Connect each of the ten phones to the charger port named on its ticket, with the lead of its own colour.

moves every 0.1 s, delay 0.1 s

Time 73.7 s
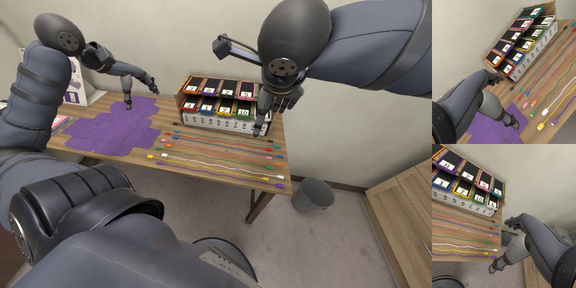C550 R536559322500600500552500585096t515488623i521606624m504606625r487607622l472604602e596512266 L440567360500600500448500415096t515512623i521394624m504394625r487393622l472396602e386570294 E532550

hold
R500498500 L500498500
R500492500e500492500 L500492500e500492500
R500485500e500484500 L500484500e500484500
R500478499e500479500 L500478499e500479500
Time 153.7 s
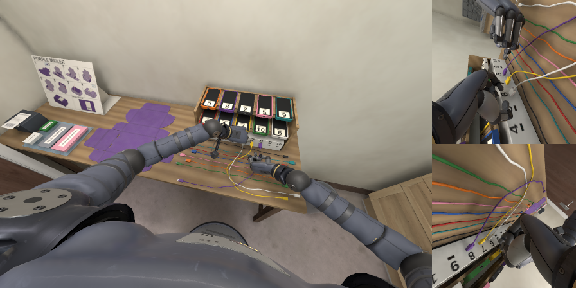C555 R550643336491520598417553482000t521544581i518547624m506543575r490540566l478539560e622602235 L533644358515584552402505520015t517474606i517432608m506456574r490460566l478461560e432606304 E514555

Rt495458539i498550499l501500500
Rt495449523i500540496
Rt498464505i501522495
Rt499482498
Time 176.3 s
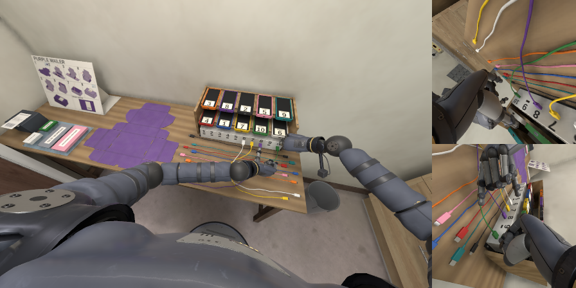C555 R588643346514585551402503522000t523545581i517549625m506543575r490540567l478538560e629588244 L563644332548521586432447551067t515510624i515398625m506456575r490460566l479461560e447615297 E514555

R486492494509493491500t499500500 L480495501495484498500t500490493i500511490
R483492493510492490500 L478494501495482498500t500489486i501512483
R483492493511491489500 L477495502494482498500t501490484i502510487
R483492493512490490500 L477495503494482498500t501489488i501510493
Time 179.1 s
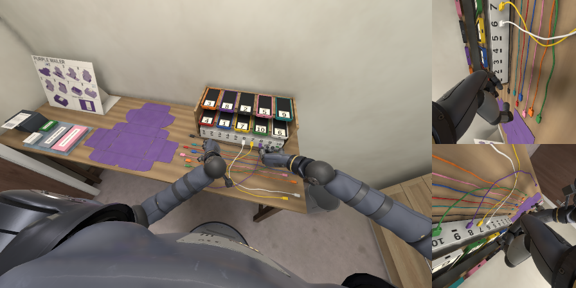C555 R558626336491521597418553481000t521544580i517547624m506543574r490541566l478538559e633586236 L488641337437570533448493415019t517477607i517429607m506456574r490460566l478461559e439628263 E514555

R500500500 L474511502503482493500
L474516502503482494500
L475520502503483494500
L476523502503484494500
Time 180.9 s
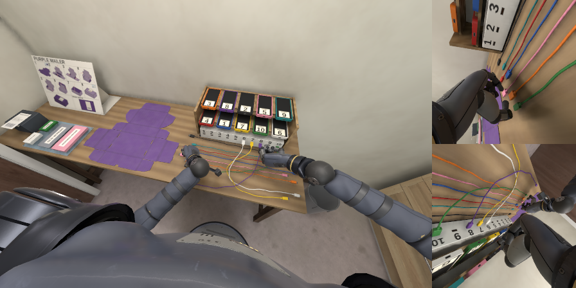C555 R558626336491521597418553481000t521544580i517547624m506543574r490541566l478538559e633586236 L467659338442581513487507401013t517473606i517434608m506456574r490460566l478461559e433628252 E514555

L499514501500503500500t499501500i500502500
L500512500t500499500i500501500
L500510500t501499500i501502499
L499509500i500499500
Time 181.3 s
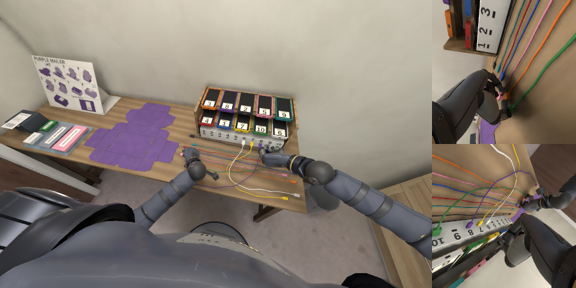C555 R558626336491521597418553481000t521544580i517547624m506543574r490541566l478538559e632586237 L467663340444581517480507402010t515471605i518435608m506456574r490460566l478461559e430628252 E514555

Lt504501502i500499500
R499500502500500500500 Lt505502503
Lt506503503
Lt507503503
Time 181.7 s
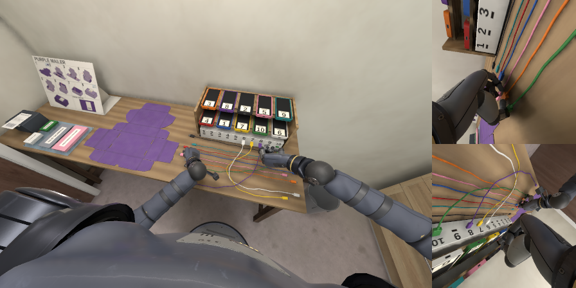C555 R558626336491521597418553481000t521544580i517547624m506543574r490541566l478538559e632586237 L467664340444581517480507402008t513469604i518435607m506456574r490460566l478461559e431628253 E514555

L498508500t508503504
L498509500t508504504
L498511500t509504504
Lt510504504
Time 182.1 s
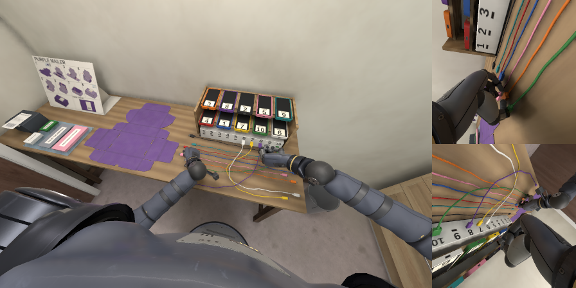C555 R558626336491520597418553481000t521544580i517547624m506543574r490541566l478538559e632586237 L467664340444581517480507402009t513470605i518435607m506456574r490460566l478461559e431628253 E514555

Lt511504504
Lt512504504
Lt513505504
R498501502 L497510499t514505504
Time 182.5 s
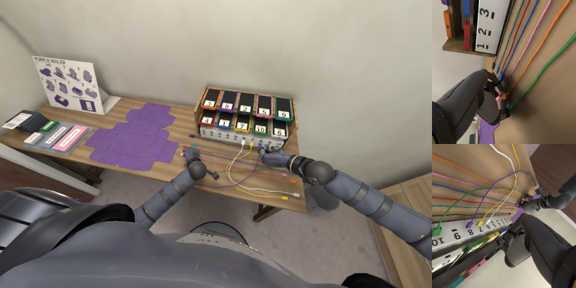C555 R558626336491520597418553481000t521544580i517547624m506543574r490541566l478538559e632586237 L467664340444581517480507402009t514470605i518435607m506456574r490460566l478461559e431628253 E514555

R492503504 L498506499t514505504e496499500
R484505506 L498500499t514505504
R475507507500500500500 L499494499
R467509508 L499489498
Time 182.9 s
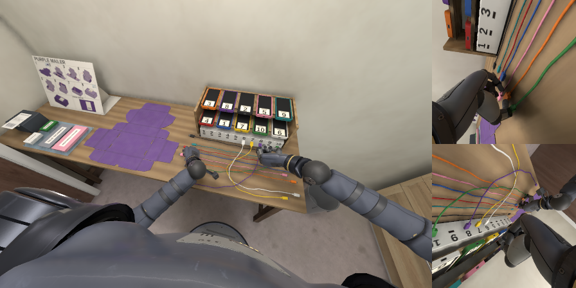C555 R555627337491520597418553481000t521544580i517547624m506543574r490541566l478538559e631589238 L467662340444581517480506402011t520471607i518435607m506456574r490460566l478461559e430628253 E514555

R461510509 L500487498t507503501
R459510508 L500487499t497499499
R462509508 L499492500t493497497
R468508507 Lt492497497
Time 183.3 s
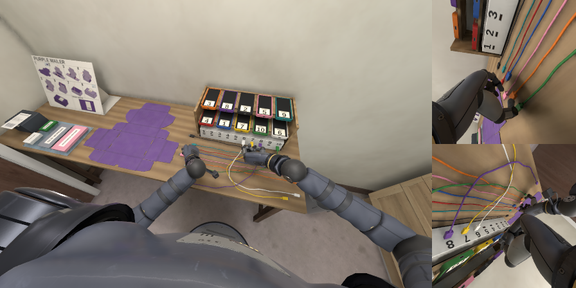C555 R539631340491520597418553481000t521544580i517547624m506543574r490541566l478538559e619602245 L467658339444581517480507402014t529475609i518435607m506456574r490460566l478461559e430628253 E514555

R476507505 Lt493498498
R484505503500500501500
R492502501 Lt497499500
hold
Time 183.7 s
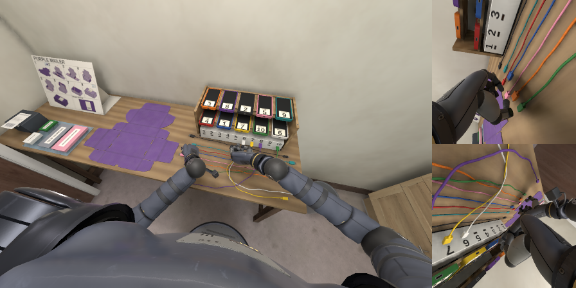C555 R529634342491520598417553481000t521544580i517547624m506543574r490541566l478538559e611608248 L467657339444581517481507402011t519472606i518435607m506456574r490460566l478461559e430628253 E514555

hold
L501502500
L502508500
L502514500500501500500
